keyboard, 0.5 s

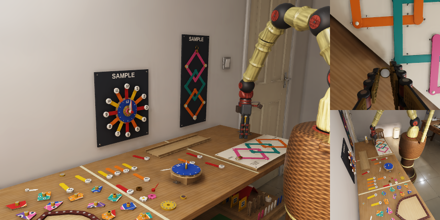R 443 467 1534, -1 100 0, -3 0 -100, 20. Base. Camera 527, 0 21 98, 100 -1 0

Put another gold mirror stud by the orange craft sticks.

> d84 f8 w43 x3
